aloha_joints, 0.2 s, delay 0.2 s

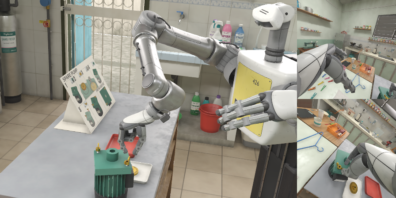R joints 110 27 -96 96 -108 82 -61, 579 53 208, 5 3 -100, 92 -40 4, 6, tips 16 34 134, 17 65 134, 7 47 74, -10 44 65. L joints 13 63 56 122 -96 90 -124, 433 416 489, 53 -58 -62, -84 -43 -32, 104, tips 9 10 133, 25 -112 135, 7 -113 135, -11 -113 131. Torso joints 735. Base. Camera 856 1054 818, -29 -88 -38, -96 29 6
[0.225, 1.104, 0.982, 2.137, -1.681, 1.572, -2.173, 1.00, 0.009, 0.010, 0.133, 0.025, -0.112, 0.135, 0.007, -0.113, 0.135, -0.011, -0.113, 0.131, 1.915, 0.465, -1.683, 1.681, -1.879, 1.425, -1.057, 0.06, 0.016, 0.034, 0.134, 0.017, 0.065, 0.134, 0.007, 0.047, 0.074, -0.010, 0.044, 0.065, 0.735, 0.000, 0.000, 0.000]

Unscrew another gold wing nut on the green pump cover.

[0.225, 1.104, 0.980, 2.136, -1.682, 1.571, -2.173, 1.00, 0.009, 0.010, 0.133, 0.025, -0.112, 0.135, 0.007, -0.113, 0.135, -0.011, -0.113, 0.131, 1.936, 0.573, -1.707, 1.942, -2.226, 1.218, -1.108, 0.16, 0.015, 0.027, 0.134, 0.016, 0.074, 0.135, 0.007, 0.047, 0.079, -0.010, 0.043, 0.070, 0.735, 0.000, 0.000, 0.000]
